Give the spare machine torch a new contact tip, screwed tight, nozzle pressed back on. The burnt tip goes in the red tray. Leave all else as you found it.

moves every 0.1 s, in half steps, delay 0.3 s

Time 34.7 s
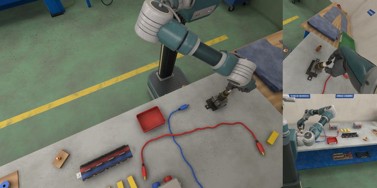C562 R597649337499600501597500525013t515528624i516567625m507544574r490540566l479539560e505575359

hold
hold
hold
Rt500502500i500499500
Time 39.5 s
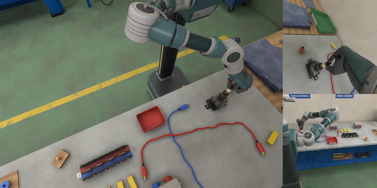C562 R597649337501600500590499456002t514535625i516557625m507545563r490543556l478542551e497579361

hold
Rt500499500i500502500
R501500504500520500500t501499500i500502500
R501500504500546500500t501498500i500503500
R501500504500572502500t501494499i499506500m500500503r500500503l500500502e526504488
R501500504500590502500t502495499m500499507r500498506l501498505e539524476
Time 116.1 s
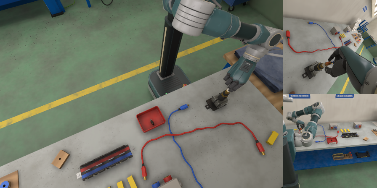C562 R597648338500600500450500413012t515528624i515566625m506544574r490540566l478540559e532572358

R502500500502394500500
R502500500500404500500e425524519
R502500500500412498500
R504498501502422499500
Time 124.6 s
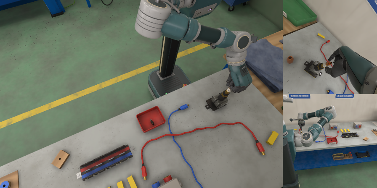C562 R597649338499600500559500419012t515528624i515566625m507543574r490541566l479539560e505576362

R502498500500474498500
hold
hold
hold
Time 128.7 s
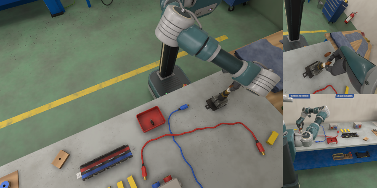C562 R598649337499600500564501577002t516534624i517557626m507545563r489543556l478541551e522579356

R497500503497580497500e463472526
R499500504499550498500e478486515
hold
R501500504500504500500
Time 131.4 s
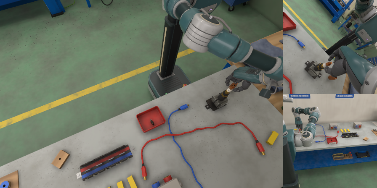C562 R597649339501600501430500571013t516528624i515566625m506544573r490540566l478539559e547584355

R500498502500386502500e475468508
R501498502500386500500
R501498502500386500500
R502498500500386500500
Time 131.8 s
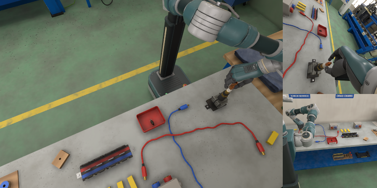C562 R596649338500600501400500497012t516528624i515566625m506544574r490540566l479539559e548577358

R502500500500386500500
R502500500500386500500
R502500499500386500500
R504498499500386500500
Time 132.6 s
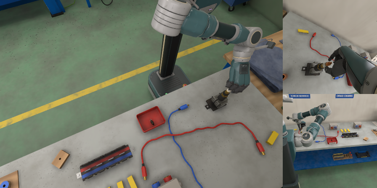C562 R597649338499600500513500401012t516528624i515566625m506544574r490540566l479539559e516573360

R502498499502422499500
R500498498500440498500
R502500500500468498500
R501500502500490498500
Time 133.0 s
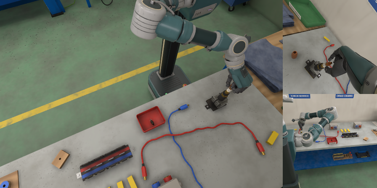C562 R597649337499600500575501434012t516528624i515566625m506544574r490540566l479539559e501578363

hold
R501498502
Rt500504500i500497500
Ri500496500
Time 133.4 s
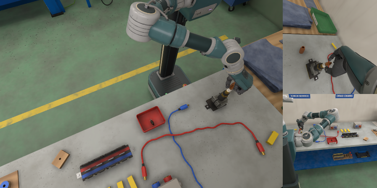C562 R597649337500600499590500457012t516528624i515566625m506544574r490540566l479539559e498580363

R499500504t500504500
R499500504500502500500t499499500i500496500
Ri500496500
Ri500496500
Rt500499500i500496500
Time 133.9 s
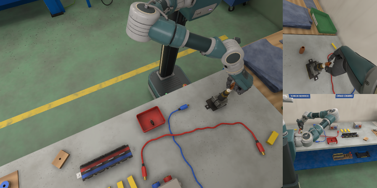C562 R597649337500600500590500457008t516531624i516563625m506544574r490540566l479539559e497580363

R501498502500502500500i500496500
R501498502500510500500i500495500
R501500504500532500500t500504499i500497499e510482500
R500500506500556502500t501509498i501493497m500499498r500500498l500500499e516488496
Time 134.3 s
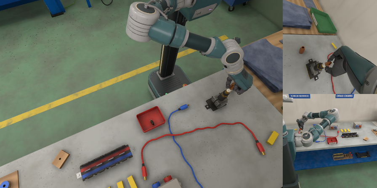C562 R597649337500600500590500456007t515529624i516559626m506544574r490540566l479539559e497580363

R501498504498576501500t501513497i502489495m500500497r500500497l500500497e526498488
R501498504498588500500t502513497i503487495
R501498504498596500500i502487495m500500497r500500497l501501497
R500498506498598500500t503512496i502487495m500500497r500500497
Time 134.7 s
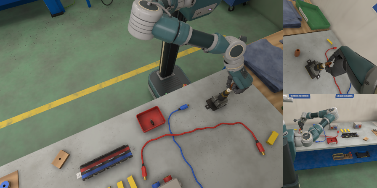C562 R597649337500600500574500432004t514532624i516557625m506544573r490540565l479539559e499578363

R500498506498596500500m500500497l501501498
R500498506500590500500m500500497r500500497l500500498e587484489
R500496506500576502500
R500496506500556502500t505511497m500500497r500501497l500500498
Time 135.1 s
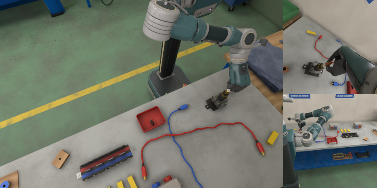C562 R597649337500600500515500401002t513534624i516556625m506544569r490540561l479540555e512576359

R500498506500530502500
Rm500500497r500501498l500501498
hold
hold
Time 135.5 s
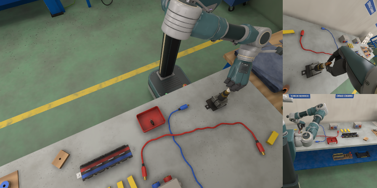C562 R597649338500600500467500406002t513534623i516557625m506544566r490540558l478541553e526574358

R503498505500500498500t502507498i501492497
R501498504499498496500t500501500i500499500m500500501
R501496504499498496500t500499500i500501500l500500501
R499498504499494496500t500498500i500501500
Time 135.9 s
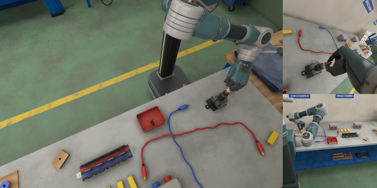C562 R596649338500600500465500406002t514533624i517557625m506544564r490541557l478541551e528574357

R500498502500472498500t500498500i500501500
R500500502500448498500t500497500i500502500
R500500502500432498500i500503499
R502500500499426496500
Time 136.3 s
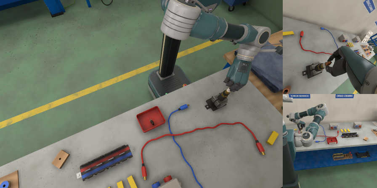C562 R597649338503600499469500405005t514532624i516559626m506544565r490541557l478541552e526574358

R502498500501424496500e420518515
R502500500501424496500t501499500i499503500m500500502r500500502l501499502
R502498500501426496500m500501504r500500504l501499503
R502500500501436496500i499503501m500500504r500499503l500500503
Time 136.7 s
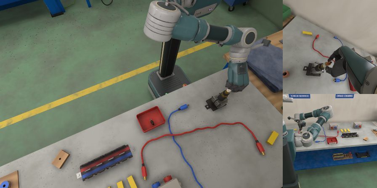C562 R597649338505600501518500402009t514529624i516562625m506544565r490541557l478541552e512577359

R502498499500460498500t501499501m500500504r500499506l500499504
Rl500499504
Rm500500502r500501503
Rm500500502r500500502
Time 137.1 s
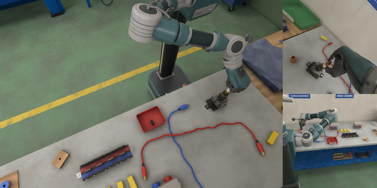C562 R597649337506600504562500421012t514529624i515566625m506544569r490540561l478541555e499581362

Rt500504500i500496500m500499504r500500501l501500501
R501500502500502498500t500506500i500494500r500500501
R501498502502502499500t500506500i500494500
R501498502502504499500t500505500i501493500
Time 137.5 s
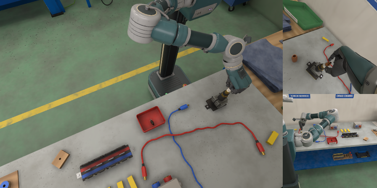C562 R597649337506600504564500423012t515528625i515566626m507544572r490540565l478540559e498581362

Rt500500499i501494500
R501498502500504500500i501493499
Rt500504499i500497499
R501498502t501511498i501493498m500500499r500500499l500500499
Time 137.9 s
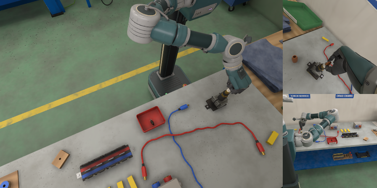C562 R597649337507600506562500422004t515532625i516559626m507543574r490540566l479540559e498582362

R499498504501504496500t501516496i502489496m500500497r500500497l500500497
R497498503508528483500t502518494i503485494e486508505
R495500503516554469500t502517495m500500497r500500497
R493500504519570457500m500500497r500500497l501501498
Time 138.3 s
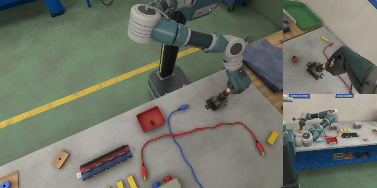C562 R597649337507600506561500421002t515533625i516557626m507543574r490540565l479540559e498582362

R490502508517576449500i502485494m500500497l501501498
R489504512510578445500t505515495m500500497r500500497l500501498
R492502515503574447500
R497500512498548465500m500500497r500501497l500500498e499528496
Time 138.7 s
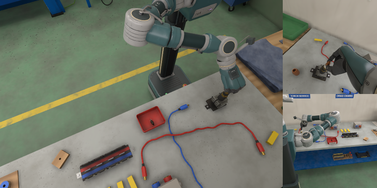C562 R596649337533594508526499403000t513535624i517557626m507543570r490540561l479540556e494586364

hold
Rm500500497l500501498
R503496505500500500500t505513496m500500497r499501498l500501498
hold
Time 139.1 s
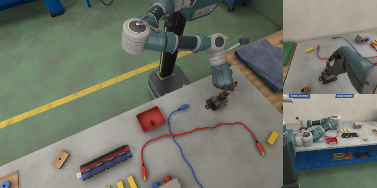C562 R596649338560579490484500401000t514536624i517558626m507543567r490540558l479541553e491595363

hold
R502498509497526489500t506517494i503478491m500502500r500502500
R501500513495550480500t507528488i505467483m500501501
R502500515494558482500t508536482i508461477m500501500r500501500
R502498515495556488500t508536481
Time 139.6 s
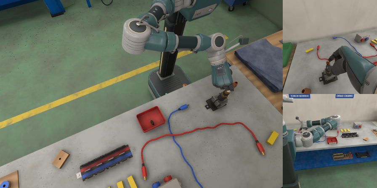C562 R596649338560579489483500401000t514536624i517558626m507543563r490541556l478542551e491595363

R505498514497556495500i509461476e599500467
R507498514499556498500e610476472
R507496512500556500500i508461477e613466483
R505496512500556502500e607466492
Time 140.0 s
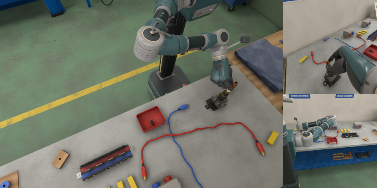C562 R596650339560571464448500415000t514537624i516558626m507545563r490543556l478542551e505599357

R505496512500556502500e597468497
R505496512500556502500e594464505
R506498510500556502500e593454515
R506498510501556502500t510533483i508460476m500500499e584456519
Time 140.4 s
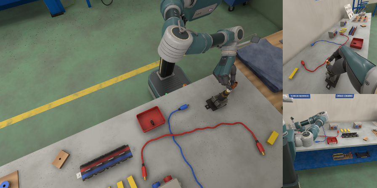C562 R596650339542571443419501442000t513538624i516558626m507545563r490543556l478542551e527594353

R506496510501556502500e577464521
R506496510502556500500e570468524
R506496510500558500500e568476525
R506496510500554502500t513533483e557490520
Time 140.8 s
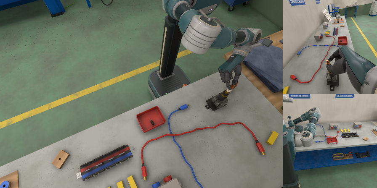C562 R597650339516570431403500477000t512538623i517559626m507545563r490543556l478542551e546585355

R505496503500536502500t512530485i508463479r500501499e536496513
Rt510528487i506470483
Rt511529486i507469482
Rt511532483i508466479
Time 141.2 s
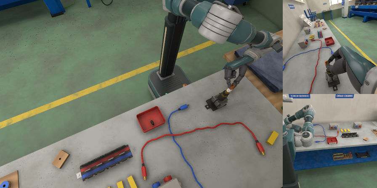C562 R597649341489571430401500516000t513538623i516555625m507545562r490543556l478542551e559581359

Rt509526488i506472485
Rt503509497i502490496e501494502
Rt500499500i500501500e505488505
Rt500499500i500501500
Rt501498500i500501500
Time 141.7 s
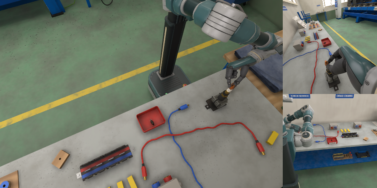C562 R597649341484571431403500522000t513538623i516555625m507545562r490543556l478542551e561581360

Rt502498500i500501499
Rt502494500i499505499m500500502r500499501l500499501
R500500502t503488500i499512499r500499502
Rt504481500i499516500m500500505r500498506l500498505
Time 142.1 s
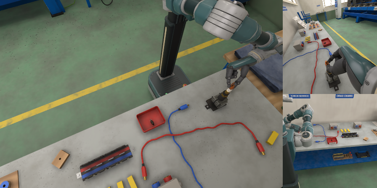C562 R597649340484571431403500522000t511536623i516558626m507545562r490543556l478542551e562579361

Rt502487501m500497506r500499504l501499504
Rt501494501m500498508r500498506l501498504
Ri500501500m499500506r500499505l501499503
Rt500502500m499501504
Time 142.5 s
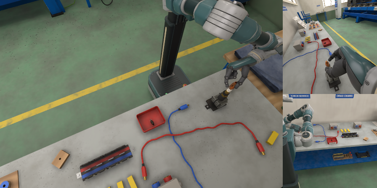C562 R597649340484571431403500522017t514524624i515569625m507545565r490542558l478540553e561579361

Rl500500502e505492505
R501494502r500500501
R501474502l500500501e500474510
R499456504e498458516
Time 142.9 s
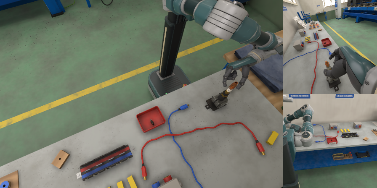C562 R597649340484571431403500522026t515518624i515575625m506543573r490540565l479539558e561579361

R499450504e501448523
R501456504e498460518
R501472502
hold
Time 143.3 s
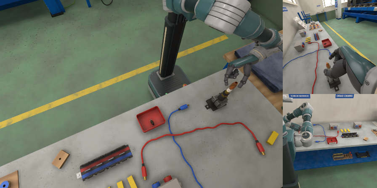C562 R597645340484571431403500522025t515519624i515575625m506543574r490540566l479539559e562573363

hold
hold
hold
Rt500497501i501504501m500500505
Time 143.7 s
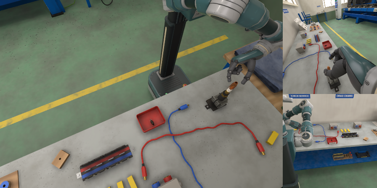C562 R597639340484571431402500522025t515519624i515575625m506543574r490540566l479539559e561568366

Rt500487502i501512502m499504522
Rt500477500i504521501m499527543
Rt500474498i506523499m499552545
Rt500480497i505517498m501553528
Ri505510498m501539508
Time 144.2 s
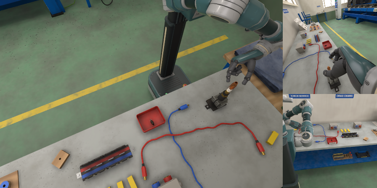C562 R597639340484571431403500522037t515512626i516583627m505544588r490540566l479539559e561568366

Rm501519500
hold
R505498505502498500500t500503501i500496501m500496500
R522498520513488499500t500508501i500490501m500488500
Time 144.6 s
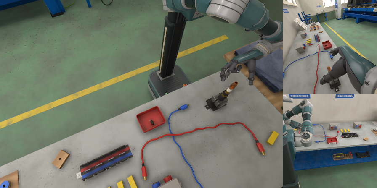C562 R597639340484571431403500522096t515488623i523604625m506601626r490540566l479539559e561568365

R542496537525474498500t500511501i500487501m500488500
R552494546536462497500t500512501i500489500m500488500
R554494546544454498500t500512500i500490500m501488500
R553504542549450504500t500512500i500490500m501488500
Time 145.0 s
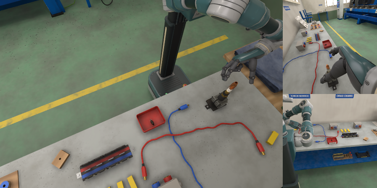C562 R600639343489575435401500517090t515493624i523597626m506598625r490540566l479539559e561568366

R550514539549448508500t500511500i500490500m500489500
R548532532549448512500t500510500i500497500m500495500
R542548529546450515500t500503500i500496500m500496500
R534566521541454518500t500503500i500497500
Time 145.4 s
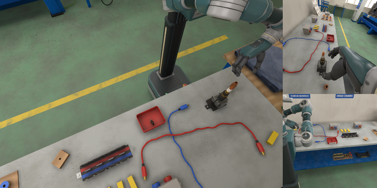C562 R612639352506592461402499483061t515508625i524584626m507583625r490540566l479539559e561567366

R523580514534458519500i500498500m500497500
R516588512520474511500t501513498i500493499m500493498r500500498l500501499
R512588511t500501500i500498500m500499500r500500501l500500501
R510580511i500501500m500502500r500500501
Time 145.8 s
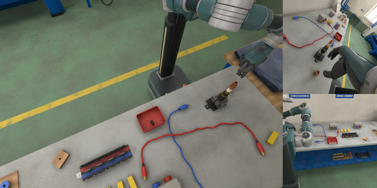C562 R620651358503600494414499450049t515514625i523579626m507578625r490540566l479539559e565575364

R508566510500500500500i500503500
R504540507
hold
R500500502
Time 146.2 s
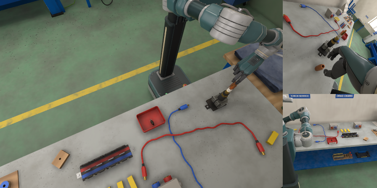C562 R622669360500600500418500443045t515517624i524577626m507576625r490540566l478539560e570586362

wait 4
R502498500
hold
hold
hold
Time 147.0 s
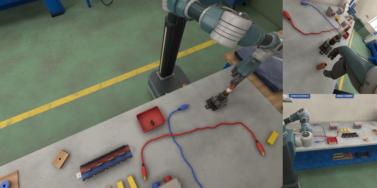C562 R622672361500600500418500443047t515516625i524578625m507578625r490540566l478539560e571589363

R500514502t500506500i500495500m500495500e506506501
R500528500e508512502
R502536500t500506500i500495500m500495500
R501534502t500505500i500495500m500495500
R500534502t500505500i500495500m500495500
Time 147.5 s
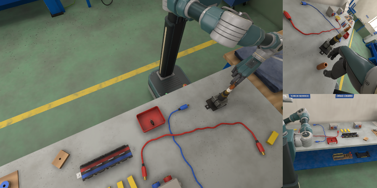C562 R622673361500600500418500443046t515516625i524577625m507577625r490540566l478539560e572590363

R500530502t500505500i500495500m500495500
R500520502t500505500i500495500m500495500
R501508502t500500499i500495500m500495500
Rt500499500i500495500m500495500
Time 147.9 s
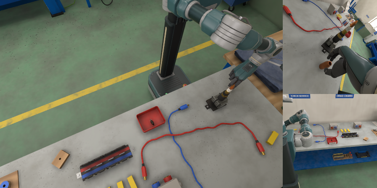C562 R622680360499600500418500443031t515524625i524570625m506570625r490540566l478539560e574594363

R500500502i500495500m500495500
Ri500495500m500495500
Rt500502500i500499500m500499500
Rt501514497i499496498m500496498r500500498l501501498
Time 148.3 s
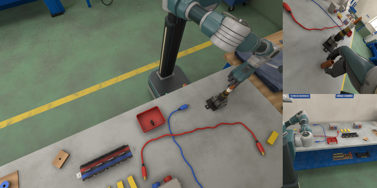C562 R623683360500600500418500443024t515525624i524564625m506564625r490540566l478539560e574596363

Rt502525493i498491497m499492496r500500497
Rt503530489i498487495m499488494l501500497
Rt503527490i498486495r500500497l501500497
Rt502528490i498484494m499486493r500500497
